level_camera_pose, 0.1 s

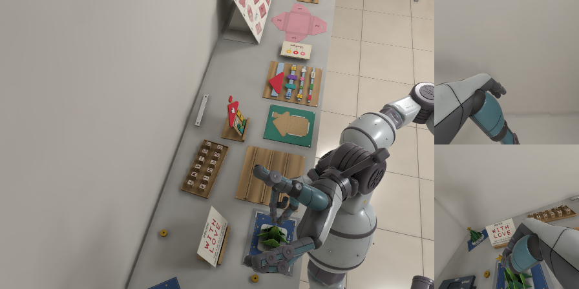R 178 1163 477, -30 59 -75, -89 10 44, 0, tips 22 49 153, 25 67 155, 9 56 79. L 61 578 242, -92 -39 -6, 7 -30 95, 119, tips 21 14 152, 30 -130 154, 6 -130 154. Base. Camera 1314, -1 83 55, 100 2 0
R544791369470559425411510544000t500500500i500500500m500500500 L515645310408461494507470595119t500500500i500500500m500500500 B500500500

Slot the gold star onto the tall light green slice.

R544792369470559425411509544000t501506498i501495498
